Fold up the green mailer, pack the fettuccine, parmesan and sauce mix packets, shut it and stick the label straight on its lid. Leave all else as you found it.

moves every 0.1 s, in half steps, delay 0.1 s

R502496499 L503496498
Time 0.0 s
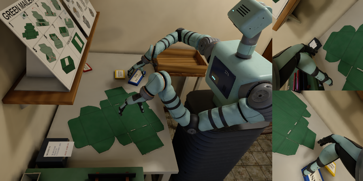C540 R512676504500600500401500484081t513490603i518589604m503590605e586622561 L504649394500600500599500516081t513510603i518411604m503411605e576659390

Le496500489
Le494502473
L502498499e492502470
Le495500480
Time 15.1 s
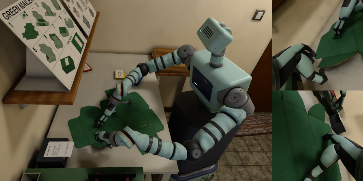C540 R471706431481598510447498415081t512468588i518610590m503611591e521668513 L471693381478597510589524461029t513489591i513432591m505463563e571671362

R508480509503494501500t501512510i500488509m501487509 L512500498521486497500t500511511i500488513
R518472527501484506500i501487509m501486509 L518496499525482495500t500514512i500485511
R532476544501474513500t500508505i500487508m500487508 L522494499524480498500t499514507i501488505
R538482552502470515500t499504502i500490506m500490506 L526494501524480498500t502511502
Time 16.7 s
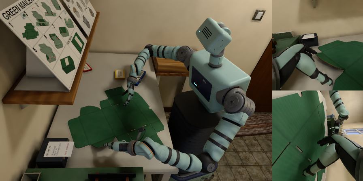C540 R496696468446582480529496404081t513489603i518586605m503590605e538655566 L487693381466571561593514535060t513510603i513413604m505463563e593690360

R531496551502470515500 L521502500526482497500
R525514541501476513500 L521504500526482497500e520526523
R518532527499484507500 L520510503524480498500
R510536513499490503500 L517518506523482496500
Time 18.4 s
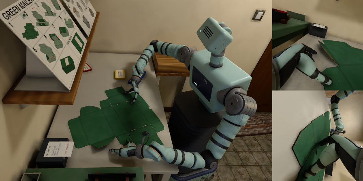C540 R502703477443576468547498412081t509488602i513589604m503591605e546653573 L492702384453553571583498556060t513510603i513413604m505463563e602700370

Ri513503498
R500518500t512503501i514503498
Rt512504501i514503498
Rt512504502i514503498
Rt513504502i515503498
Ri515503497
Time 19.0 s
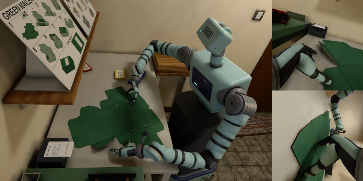C540 R501703477443576468547498412081t511488602i514589604m503590605e546653573 L492702384453553571583498556060t513510603i513413604m505463563e602700370

Rt513505501i516503497
Ri517503497
Rt513505501i516500499
Rt513505501i516498501 L492500509502504499500
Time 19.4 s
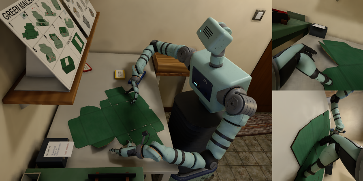C540 R501703477443575468547498412081t511488602i515592601m504590605e546653573 L492702384453553571583497556060t513510603i513413604m505463563e602700370

Rt515506501i517497501 L479502535502518499500
Ri517496502 L470504552500528500500
L471502546500526500500
Ri517495502 L475498537500522500500
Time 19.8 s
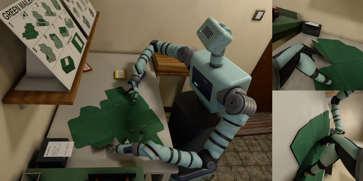C540 R501703477443575468547498412081t512488602i516591602m504590605e546652573 L487703392464553577590497544060t513510603i513413604m505463563e595697369

Rt514507502i517497501 L480492530500522500500i500498499
Rt512508502i517496501 L485484522500526500500
Rt511508502 L492470509500530500500i501497499
Ri518496500 L499460498500534500500
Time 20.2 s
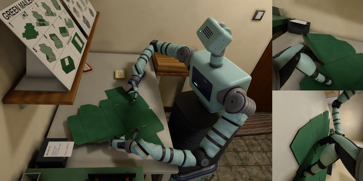C540 R501702477443575467547497412081t513487602i517590604m504590605e546652574 L484701398479553582596497527059t513510603i512413604m505463563e587691367

Rt510508501 L503456494500536500500
Rt509507501 L508454493500536500500
Rt508507501 L510452494500536500500i503497499
Rt506506501i518494501 L511454496500538500500
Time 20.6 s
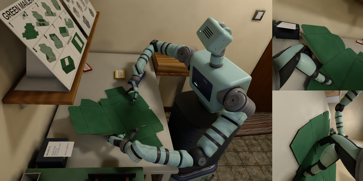C540 R501702477443575468546498411081t513488602i517592603m504590605e546652574 L486693397498552585600496504060t513510603i511412604m505463563e582684364

Rt505505501i518493501 L512456498501538502500i504497499
Rt503505500i518492501 L517454502499536503500i504496499
Rt503505500 L525454507498530501500
Rt502505500i518490502 L535454513500524500500
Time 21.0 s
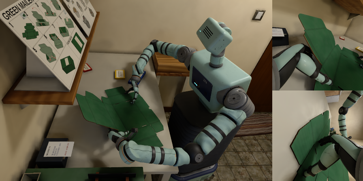C540 R501703477443576468546497411081t511489602i517592602m504590605e546652574 L490683396523553582597497475060t513510603i513412604m505463563e574673362

Rt502505501i518488503 L548452524i503497499
Rt507503501i517486503 L559458531
Rt506503501i517485503 L566468536i502499500
Rt508502501i516484503 L567478538e543530487
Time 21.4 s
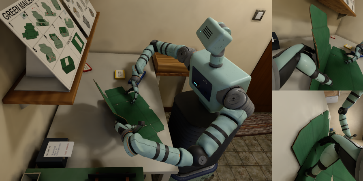C540 R501703477443576467547496412081t509491602i517591603m504590605e546653574 L502674402529553580595497468062t513510603i514409603m505463563e581677356

Ri516483504 L567488538i501501500e542532492
Ri515482504 L569498537i501502501e544532493
L569512537i501503501
L567522538i500504502
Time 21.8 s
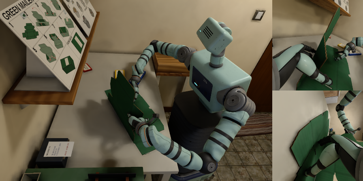C540 R502703476444576466547496412081t510491602i517589604m504590605e546653574 L517672410528553580595497468063t513510603i514407602m505463563e592684354

L562532536i500505502
L554540531i500506502
L548542528i500506502e545536518
L525526516i499505502
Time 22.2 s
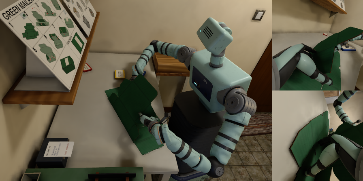C540 R502702476444576466547496412081t510491602i517589604m504590605e546653574 L531680417529553580595497468061t513510603i514410604m505463563e604692356

L481484490
L445454467
Rt508502501 L426450455
L425462448i499501500e436454493
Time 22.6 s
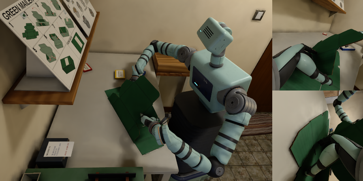C540 R502702476444575466547496412081t510491602i517589604m504590605e546653574 L525676413530552580594497467059t513510603i514413605m505463563e595686354

L429478439i499500500e444460499
L437492430e457462497
L455502420i500498499e472466491
L480506412e491474484
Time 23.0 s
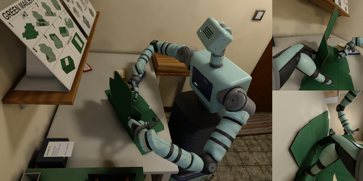C540 R502702476444575466547496412081t510491602i517589604m504590605e546653574 L510672399530552580594497466060t513510603i513413604m505463563e586677353

L511506409
L526504423i500497499
L517500461
L504498491
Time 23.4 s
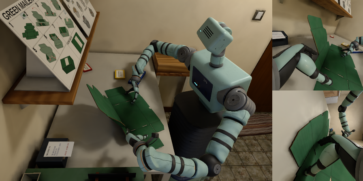C540 R502702476444575466547496412081t511491602i517588604m504590605e546653574 L512673382529552580594497467059t513510603i513414605m505463563e589675348

hold
hold
hold
hold
L498500505
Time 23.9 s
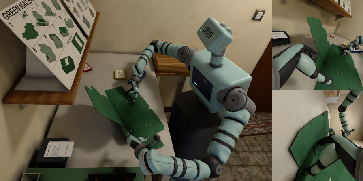C540 R502702476444575467547496412081t511491603i517588604m504590605e546653574 L512673381529552580594497467060t513510603i513412604m505463563e589674348

hold
Rt508502500 L498500504
hold
hold
hold
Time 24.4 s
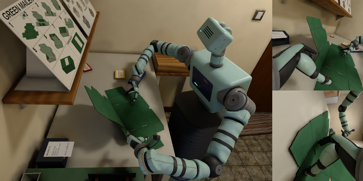C540 R502702476444575466547496412081t511491602i517588604m504590605e546653574 L512674382529552580594497467060t513510603i513412604m505463563e589675348

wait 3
R498512505e497502495 L500486500e502480492
R498494505e501488493 L501468502498500501500e507450487
R499474507e508472493 L502452503e509430492
R502458508507498505500t499499501i509485502e508462493 L505442504e506422499
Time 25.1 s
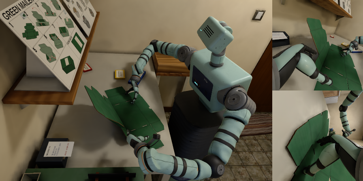C540 R501700476444576468547497412081t517493602i527584606m504590605e547649573 L512669382529553580594497467060t513510603i513412604m505463563e591666346

R505448504t496497501i500498500e508460493 L505444502e502426503
R504452500503500501500t495497500i491513498e508466493 L504454500e500436509
R502460499t497498500i489515497e507470492 L502462499e498442513
R500462500i491512498e508472491 L499464498e496444514
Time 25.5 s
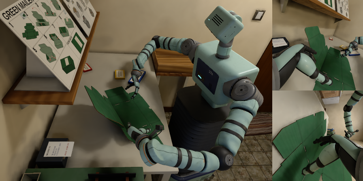C540 R501690477443576469547500412081t514490603i527582606m504590605e549640572 L513657382529553580594497467060t513510603i513412604m505463563e592651347

R500466500i494505498e508476491 L500470500e495448516
R503482501i496502499e510486490 L500482500500500500500e495458516
R503496501e505500493 L500498500
Ri499501500e500506496
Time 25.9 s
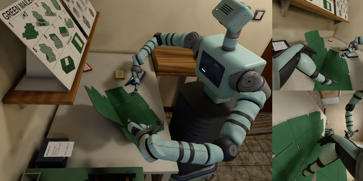C540 R501684477443576469548500412081t513489603i518589604m504590605e551637571 L512652382530553580594497467060t513510603i513412604m505463563e592642349

R500500500501500497500
L502494499500500500500
hold
hold
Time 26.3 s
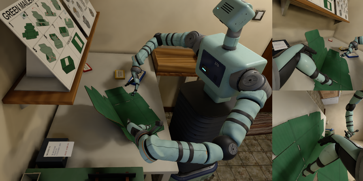C540 R501685477444577469548500412081t513489603i518590604m504590605e551637571 L512653382530552580594497467060t513510603i513412604m505463563e592642349

hold
hold
R496502481504502491500 L527520528488494507500t500497501i500501500
R493506463510504481500 L554542559477490513500t500491500i500507501
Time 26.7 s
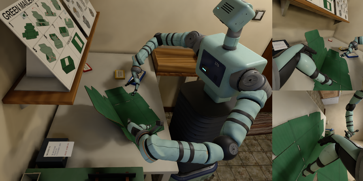C540 R501685477445578470547499412081t513489603i518590604m504590605e549637569 L512653383529554579595497468060t513510603i513412604m505463563e596645348

R493506456512504477500 L566546568474490515500t500486495i500512494
R491506457512504477500 L568546567472490516500t500485488i500510490
R491508457512504477500 L565546571473490518500t500488488i500507488
R490508458512502477500 L562546573473490518500t499496493i500506490e559544510
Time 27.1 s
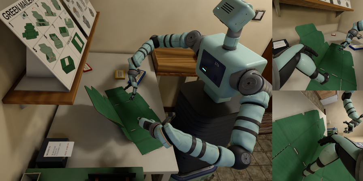C540 R499688467458588478544499410081t513489603i518590604m504590605e540639557 L526665397515572568597503476036t513494596i513427599m505463563e613655345

R491508459511502478500 L556546579472490516500t500497496i500503494e545546523
R491508459511504478500 L548542585472490516500t500499499i500500499e526548534
R491508459512504477500 L535538590472492516500t500495499i500503500m500500499e503550546
R490508458512504477500 L520534597471494514500t500499500i500501500m500500499e483554563
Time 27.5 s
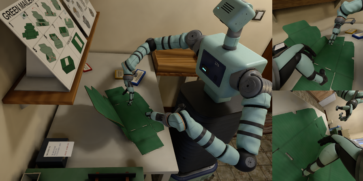C540 R497690460473595486543499410081t513489603i518590604m504590605e534639547 L536675412502584554598510481030t513490591i513431592m505463563e620662350

R490508458511504478500 L505528598471494514500m501500500
R491510459511504478500 L495524601473494513500m500500501
R492516461511504480500 L489522603472494511500
R494524465511504482500 L489520603472494511500
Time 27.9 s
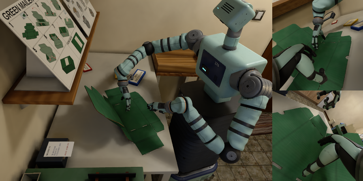C540 R495693450490599495540499408081t513489603i518590604m504590605e529639532 L537682433490593535597516483028t513488591i513432592m506463562e614674366

R497530479506502490500 L489520603472494511500
R501532493 L488522601473496513500
R503526501500500500500 L488528592476496511500
R503518501 L486534577480496509500e469498568
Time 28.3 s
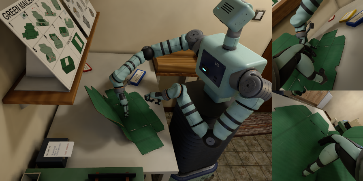C540 R494701446500600500539500408081t513489603i518590604m504590605e528642520 L534689458480597512596522484029t513489591i513432592m505463563e603680394

R501516502 L486544552487498505500e475492537
R502520499 L485550527
R502520499 L491534508
Rm499499502 L495514496
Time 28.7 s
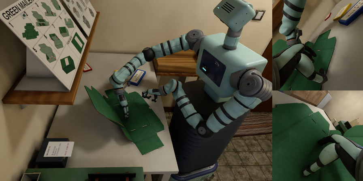C540 R494702446500600498539498408081t513488603i518590604m504590603e529643519 L531698468476597504596524483029t513489591i513432592m505463563e600678399

hold
Rm499499503 L498500497
Rt499502501m498499503
hold
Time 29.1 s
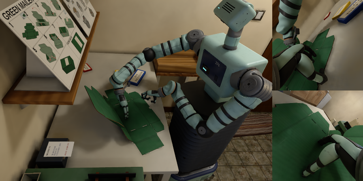C540 R494702446500600497539497408081t513488603i518590604m504590604e529643519 L531699468476597504596524483029t513489591i513432592m505463563e600679399

L500498496
L499498494
Rt499502500
hold
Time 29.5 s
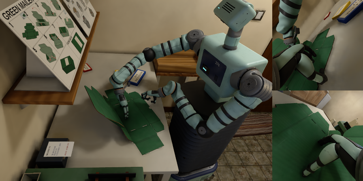C540 R494702446500600497539497408081t513488603i518590604m504590604e529643519 L531699467477597504596524483029t513489591i513432592m505463563e600679398

Rt499503501
Rm497499503
Rt499502501 L498502497
R502524499 L495514496
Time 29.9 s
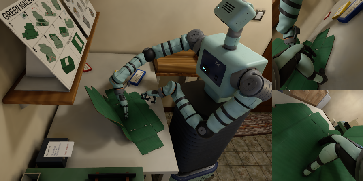C540 R494702446500600497539497408081t513489603i518590604m504591605e529643520 L531699467477597504596524483029t513489591i513432592m505463563e600679398

L494522494
Rt499503500 L494524494501502502500
L492520493
Rm497499501 L485508490
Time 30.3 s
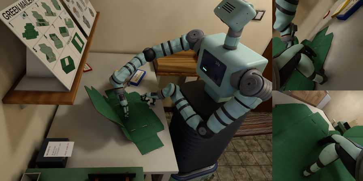C540 R494702446500600496539496408081t513488603i518590604m504590605e529643519 L530703467476597504595524483029t513489591i513432592m505463563e600678397

L482500489
L481500488
Rt500504501 L485500490t499500500
Rm497498502
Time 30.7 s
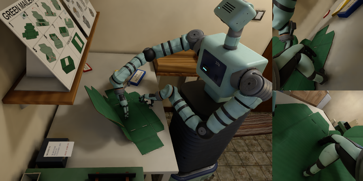C540 R494702446500600497539497408081t512488602i518590604m504591605e529643519 L527704465476597504595524482030t515490591i513432592m505463563e598677396

Rt500504502 Lt496499499
hold
Rt501504502m497498502 Lt496498499
L492498493
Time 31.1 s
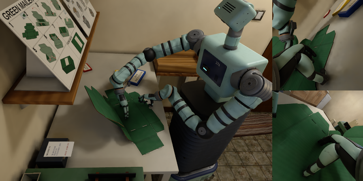C540 R494702446500600496539497408081t512489603i518590604m503591605e529643519 L527704465476597504595524482030t515491591i513432592m505463563e598677396

L491492492t496497499e490494494
Rm498497502 L491484492t496497499
Rm499497502 L491478492
Rt503503501 L489472493t495496498
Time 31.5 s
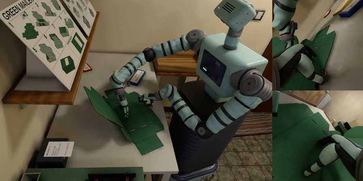C540 R494702445500600496539497408081t511489603i518590604m502591605e529643519 L526702465476597504595524483031t514491591i513432592m505463563e597677396

Rm500497502 L485468490
L481466488t495495498
Rt504503501 L479468487
Rm501496502 L478470485t494495497
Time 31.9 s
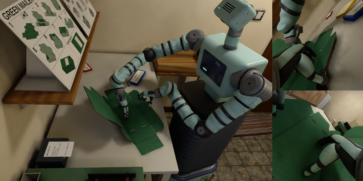C540 R494702445500600497539497408081t511489603i518590604m502591605e529643519 L524696464476597505595524483030t514491591i513432592m505463563e596676396

Rt505503501 L474472483
L492482486e492494491
Rt505504502m501496502 L527496491t495497498e517510490
Rt505504502m501496502 L555508487e539522483
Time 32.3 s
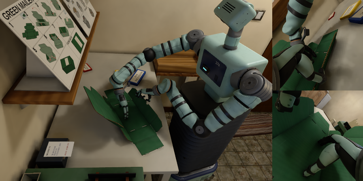C540 R494702445500600496539497408081t512488603i518590604m503591605e529643519 L522691462476597505595524483027t512487590i513432592m505463563e593674396

L563520473t499500499e551524469
L560534459t503503501e555520455
L552542450t504504501e554512444
Rm500495502 L541540447t504503501e547504441
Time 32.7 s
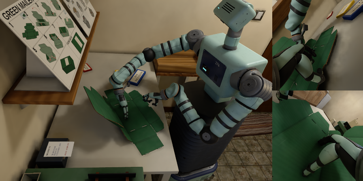C540 R494702445500600497539497408081t513489603i518590604m503591605e529643519 L535697455475597505595525483026t510487590i513432592m505463563e607680385

L530530448e538498446
L519518460e527496462
Rm500495503 L508508482e512498484
Li500501499e501498497
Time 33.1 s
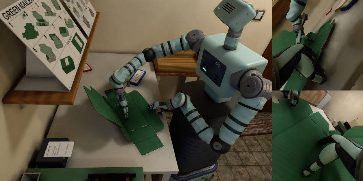C540 R494702445500600497539497408081t513489603i518590604m503590604e529643519 L541703446476597505595525482029t513489590i513432592m505463563e613679377

hold
hold
hold
L489502488500498500500
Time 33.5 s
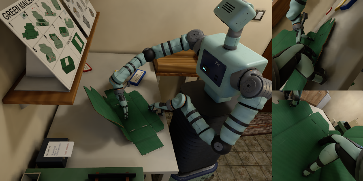C540 R494702445500600496539497408081t513489603i518590604m503591605e529643519 L541703446476597504595525482028t513489590i513432591m505463563e613679377

L478504478
L475502475
L476498477
L482480476
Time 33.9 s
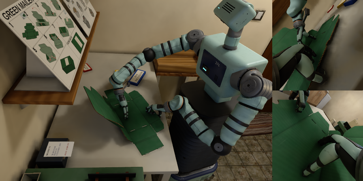C540 R494702445500600496539497408081t513489603i518590604m503591605e529643519 L536704441476597504595525483028t513489590i513433591m505463563e611677374

L487464477
Rt504504501m500494503 L484456477e481484483
L478454473499500498500t498500500e476480482
Rm501494503 L470462471498500492500e465478487
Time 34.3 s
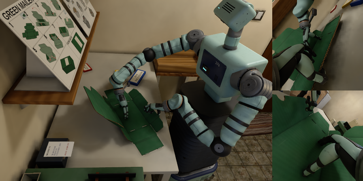C540 R494702445500600496539497408081t513489603i518590604m503591605e529643519 L533695436476597504596524484029t515490591i513433591m505463563e607674371

L461470472497500483500t497499499e454474492
L451480470497500479500
Rm501493502 L448490470496500477500t496498499
L449502471495500475500
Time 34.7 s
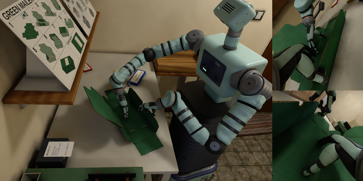C540 R494702445500600496539497408081t513489603i518590604m503591605e529643519 L524692431490600502598510483029t515490591i513433591m505463563e597668370

L451512470495500475500t496498499
L455520473497500479500t496498499
L465524479497502483500t496498499
Rm501493503 L479516487499502489500
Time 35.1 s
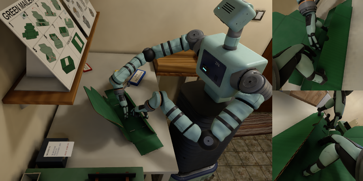C540 R494702445500600497539497408081t513489603i518590604m503591605e529643519 L515696426507600499598493483029t513489591i513433591m505463563e589663372

L495502496
L518486508500500509500
Rm502492503 L541474520503500517500
L557478528502500512500
